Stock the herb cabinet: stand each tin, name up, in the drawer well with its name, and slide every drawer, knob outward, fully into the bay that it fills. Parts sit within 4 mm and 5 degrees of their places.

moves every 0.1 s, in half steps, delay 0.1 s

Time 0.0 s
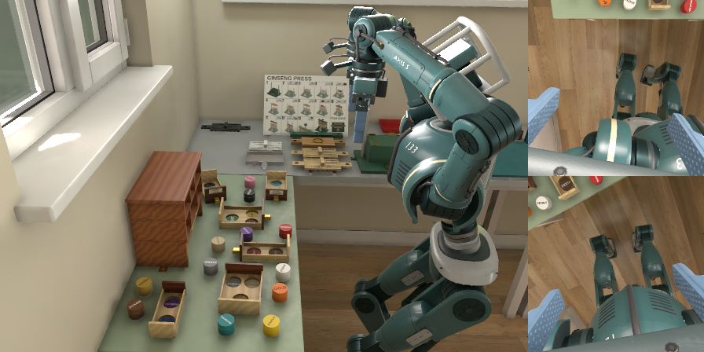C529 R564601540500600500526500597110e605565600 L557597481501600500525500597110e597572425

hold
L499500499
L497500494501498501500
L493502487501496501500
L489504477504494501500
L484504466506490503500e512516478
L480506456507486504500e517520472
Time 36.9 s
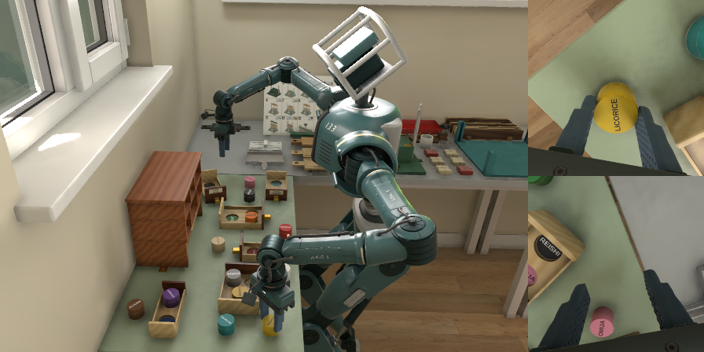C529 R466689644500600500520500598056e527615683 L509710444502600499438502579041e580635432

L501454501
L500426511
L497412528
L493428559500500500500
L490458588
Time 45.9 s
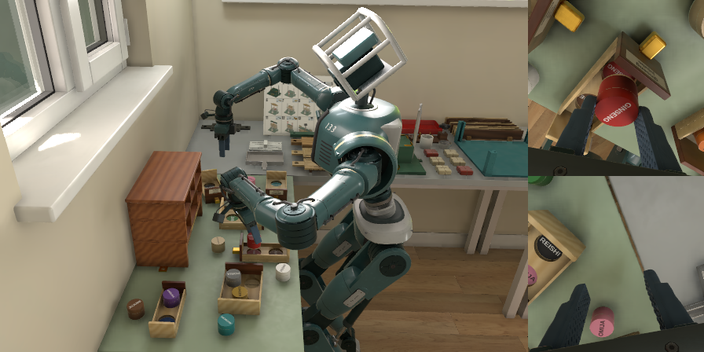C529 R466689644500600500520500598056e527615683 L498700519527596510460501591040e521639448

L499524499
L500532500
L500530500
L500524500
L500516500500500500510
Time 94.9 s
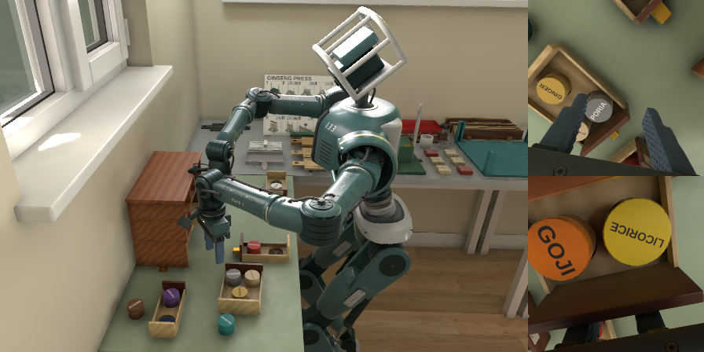C529 R471691537500600501503499600027e497623606 L471689483502600499453502588056e532631441

R482490501501500521500
R473488501501500530500
R465490501501500533500
R463494499501500535500
R465498501501500535500e507474493
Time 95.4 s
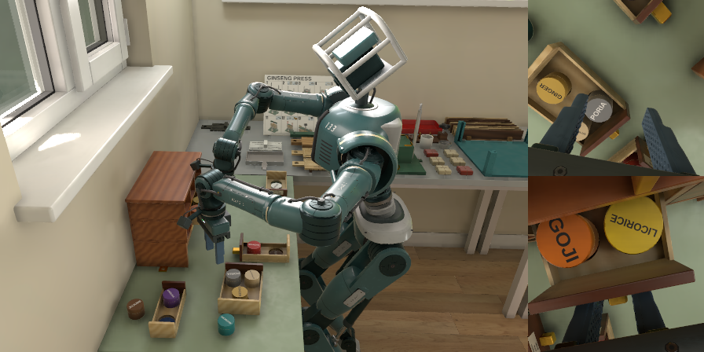C529 R464689537477597501503499600027e499617606 L471689483502600499453502588056e532631441

R467500501502500534500e509476492
R467500501501500533500e509480489
R470502501501500530500
R472500502501500527500
R479500501501500518500
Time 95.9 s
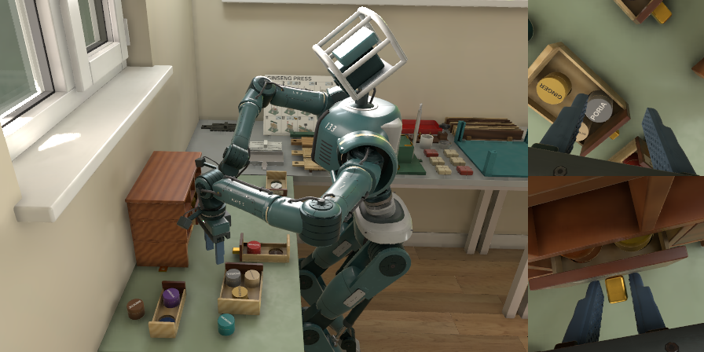C529 R455689538447585502504499600027e501612603 L471689483502600499453502588056e532631441

R483500500500500508500
R484500501
R487500501
R493500501
hold
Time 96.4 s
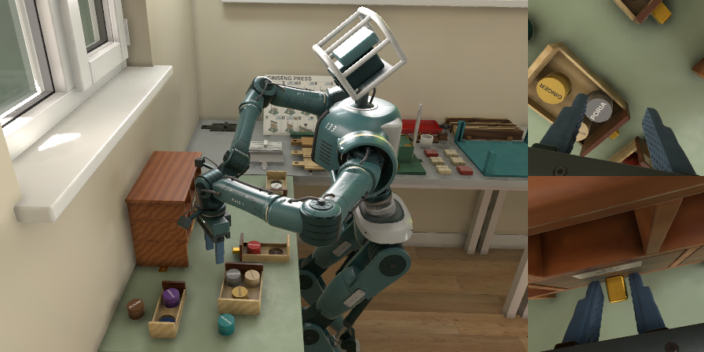C529 R452689538444583502503500600027e501613603 L471689483502600499453502588056e532631441

hold
R511486500
R528470500
R549452508500500497500
R556436521500500494500
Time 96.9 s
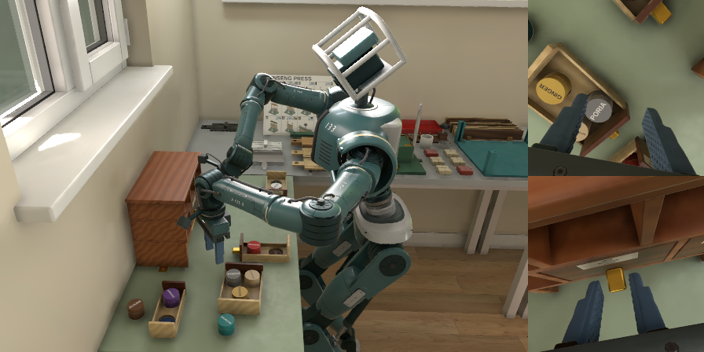C529 R457683538444583502503500600027e502608605 L471689483502600499453502588056e532631441

R547428543500500489500
R534426561500500483500 L499500504499500501500
R527426571499500482500 L495500521497502503500e486494508
R526426573500500480500 L494502545497506506500e476490515
R526426573500500480500 L490504573497508508500
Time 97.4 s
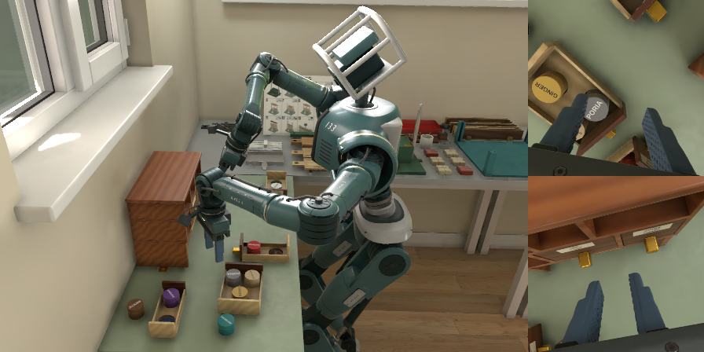C529 R467664553456590502503500600027e505595624 L470689488499600497454502589056e530630442

R526426573500500480500 L487506593496508510500
R526424573500500480500 L487504607496510513500
R526426573500500480500 L488506609494510514500
R526426573500500480500 L493508607496508513500e437490561
R527426574500500480500 L493510607496508513500
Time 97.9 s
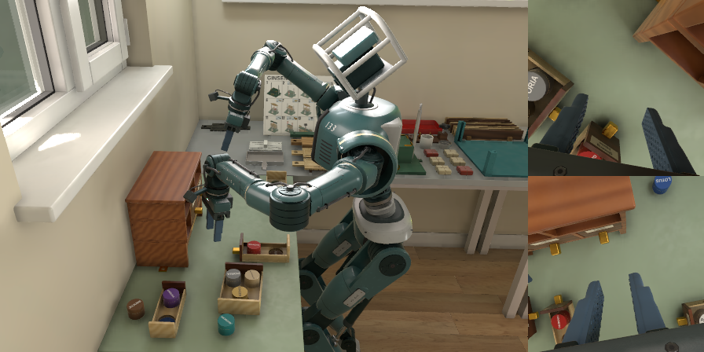C529 R474642574473596501503500600027e511590643 L467691517487599493462502593056e514629455

R526426573500500480500 L494508609496508513500
R526424573500500480500e533486549 L495508610496508513500
R526426573500500480500e533486543 L495510607497506514500
R526426573500500480500e530488537 L494510606497506514500
R524428571500500480500e528492532 L493510607495508515500
